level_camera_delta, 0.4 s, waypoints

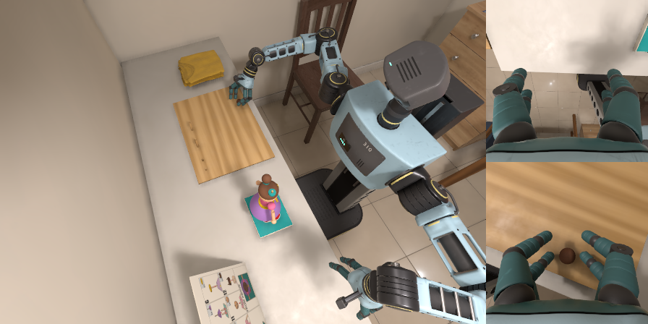R -45 903 814, -42 82 -39, -68 0 73, 41, tips 19 -29 131, 19 29 131, -19 29 131, -19 -29 131. L 283 734 -7, 0 100 0, -39 0 92, 112, tips 19 66 131, 19 -66 131, -19 -66 131, -19 66 131. Base. Camera 945, -2 89 46, 100 2 0

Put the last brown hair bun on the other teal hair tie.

R500505500500500500493t500506500i500494500m500494500r500506500 L500500500500500500500 B500500500
